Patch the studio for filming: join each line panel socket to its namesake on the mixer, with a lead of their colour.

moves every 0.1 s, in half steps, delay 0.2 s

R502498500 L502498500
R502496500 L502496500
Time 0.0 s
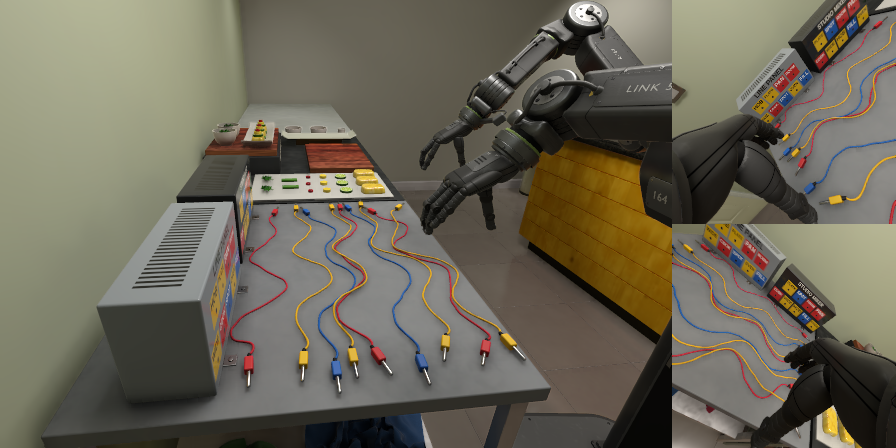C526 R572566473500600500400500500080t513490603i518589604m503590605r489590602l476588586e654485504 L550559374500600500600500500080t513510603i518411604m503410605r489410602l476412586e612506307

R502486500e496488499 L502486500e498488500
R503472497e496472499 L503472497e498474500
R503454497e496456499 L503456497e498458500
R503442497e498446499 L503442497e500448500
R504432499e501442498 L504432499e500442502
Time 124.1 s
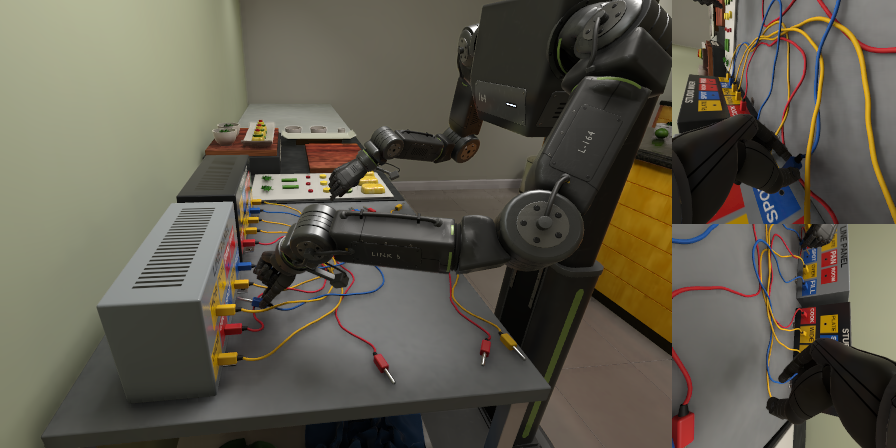C526 R507595491459581542431503428012t512522604i513557605m506537562r492534555l482533550e600564529 L471603383444580478512482402003t514472604i515451605m506462552r491464547l482465543e568553354

R568536542498540502500
R555528532498532502500
R540520525498524500500
R523512513500514500500
R511506507
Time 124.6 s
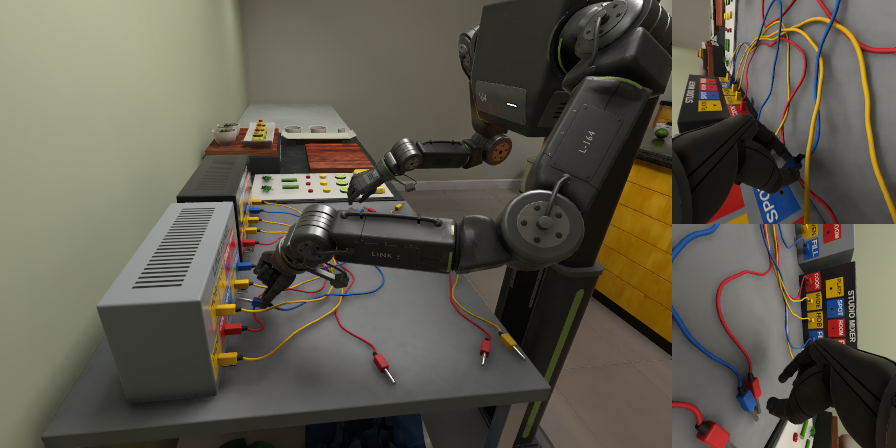C526 R521602500471582550413500450012t512522604i513557605m506537562r492534555l482533550e620563520 L471603383444580478512482402003t514472604i515451605m506462552r491464547l482465543e568552355

hold
hold
hold
R496500514t500502500i500498500
R492502531
R486504551t501507499i501492498m500499499r500500499l501500499
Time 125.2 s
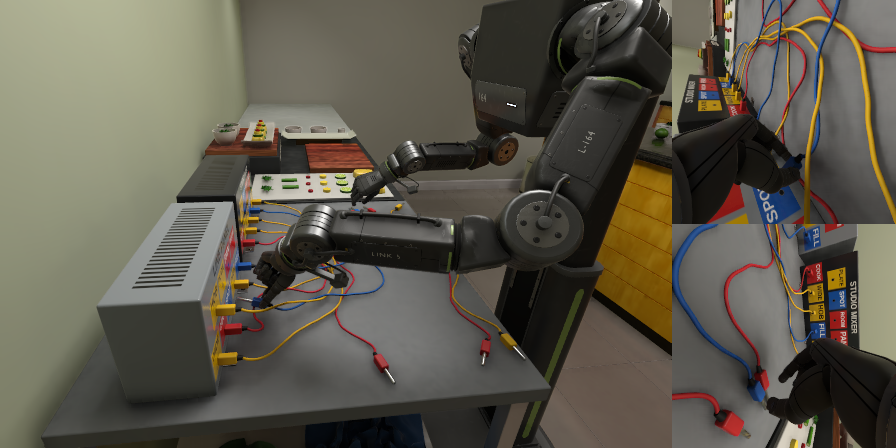C526 R522603501474582551411500454012t512522604i513557605m506537562r492534555l482533550e624563517 L471604383444580478512482402003t514472604i515451605m506462552r491464547l482465543e567552355

R483506562t500499500i500499500m500500501r500500501l501500500
R483508561t501505499i501495499m499500500r500500499
R486514553t499498501i499503501m500500501r500500501l500500501
R492522533498498500500t500504499i500497499r500500499
R496530516t499498501i499504501r500500501
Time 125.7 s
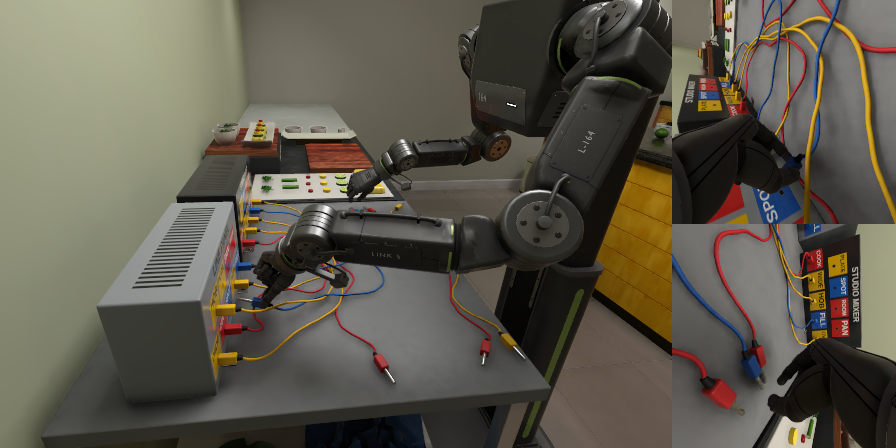C526 R519605511474582551411500454005t513526603i513552605m505537562r492534555l482533550e621561524 L471604383444580478512482402003t514472604i515451605m506462552r491464547l482465543e567553355

R500530504
R502528498
R505518491t500499500i500501500
R506510483
R507502477
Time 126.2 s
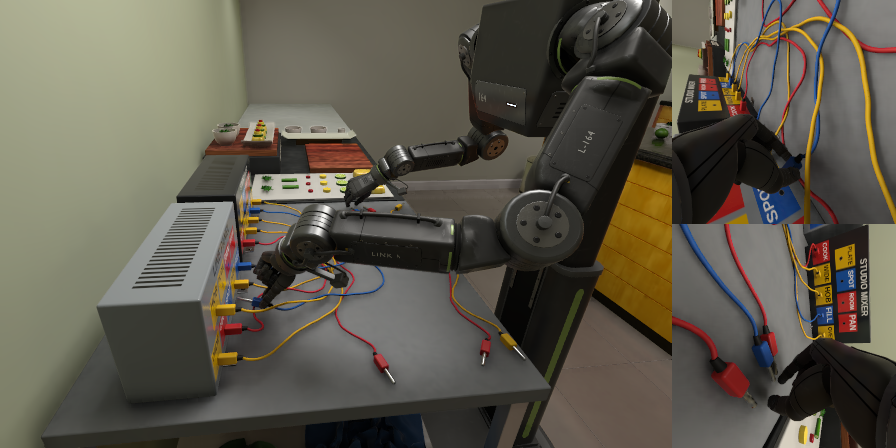C526 R518611514473582550412500453008t512525604i512555606m506537562r492534556l482533550e620561526 L471604383444580478512482402003t514472604i515451605m506462552r491464547l482465543e568553355

R509498471
R510498469
R512498467
R514500465
R516500466
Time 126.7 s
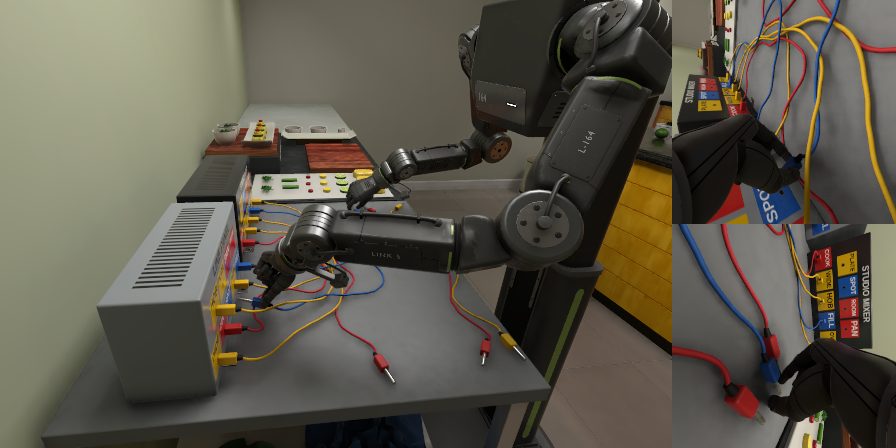C526 R520611509473582550412500453008t512525604i513555605m506537562r492534556l482533550e621562522 L471604383444580478512482402003t514472604i515451605m506462552r491464547l482465543e567553355

R515500470
R513498473
hold
hold
R502500498
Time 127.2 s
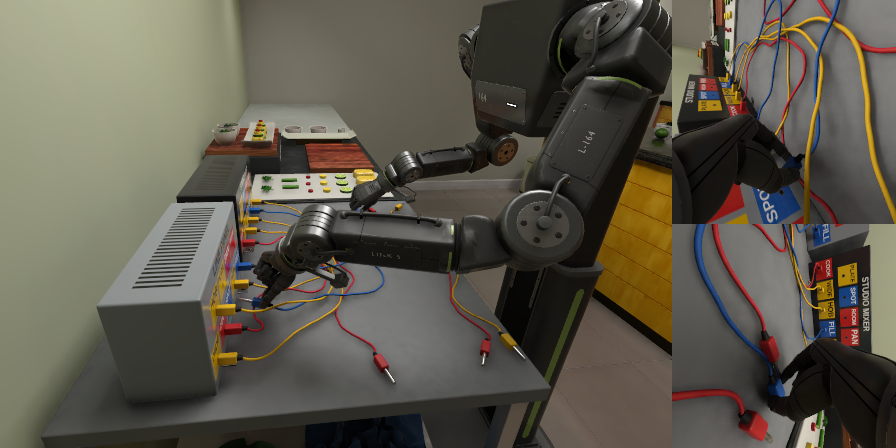C526 R522611502473582550412500453008t512525604i513555605m506537562r492534556l482533550e623563517 L471604383444580478512482402003t514472604i515451605m506462552r491464547l482465543e567553355

hold
hold
Rt500504500i500496500
R502500500
Rt500504500i500496500
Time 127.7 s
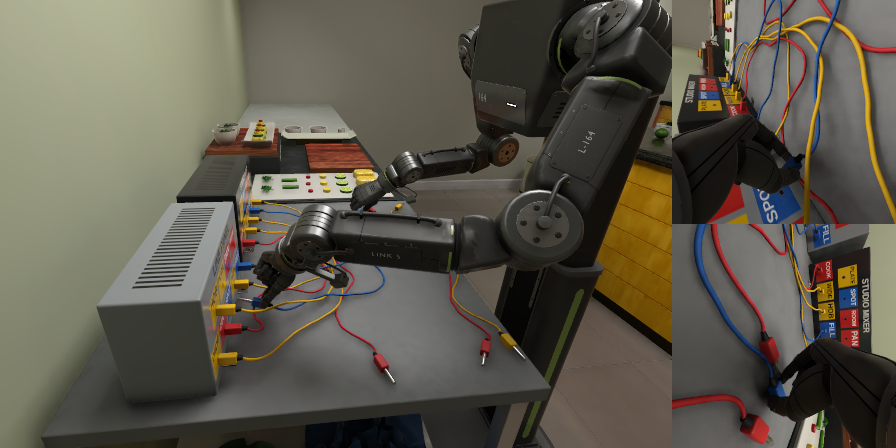C526 R522611502473582550412500453008t512525604i513555605m506537562r492534556l482533550e624563516 L471604383444580478512482402003t514472604i515451605m506462552r491464547l482465543e567552355

Ri500495500
Rt501503499i501495499r500500499
Rt502509497i502489496m500500498r500500498l500500498
Rt502516494i503484493m500500497
Rr500500497l501500498
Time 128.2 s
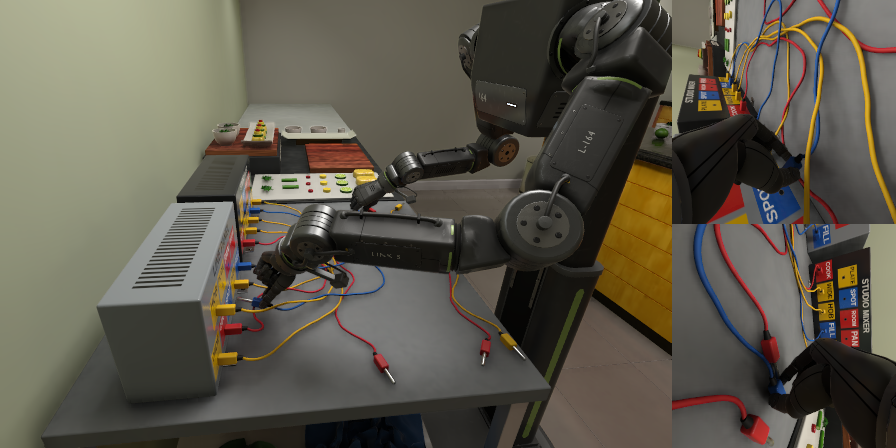C526 R522611502473582550412500453004t512527604i513551606m506537562r492534556l482533550e624563516 L471604383444580478512482402003t514472604i515451605m506462552r491464547l482465543e567552355

Rt501516494m500500497l501501498
Rm500500497r500500498
Rr500500498l500500498
Rt502515495m500500497r500500498l500500498
hold
